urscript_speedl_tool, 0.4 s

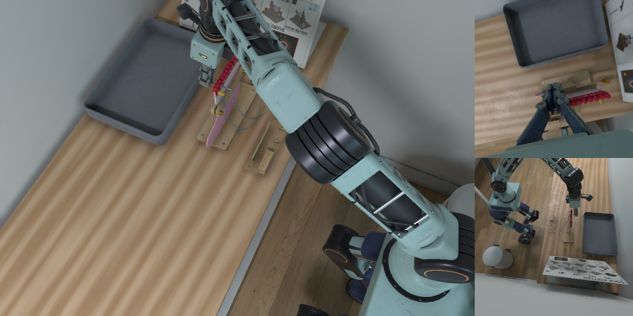R -94 843 633, -18 98 9, 42 0 91, 1. Base. Camera 1825, -2 89 45, 100 3 0

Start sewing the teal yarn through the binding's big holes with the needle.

speedl(in_tool([0.076, -0.001, 0.014, 0.01, 0.03, 0.00]), a=5)
rq_move(255)
set_base([0.000, 0.000, 0.000])
